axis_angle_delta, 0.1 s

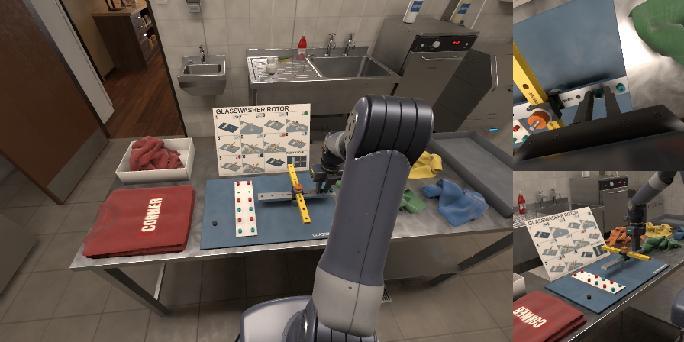R 514 -154 84, 0 0 -100, 0 -100 0, 22. Base. Head -6 45. Camera 22 145 705, 70 -7 -71, -10 -100 0

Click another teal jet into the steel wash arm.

position: 0.0 0.0 0.2; gripper: 2.7
base: 0.0 0.0 0.0
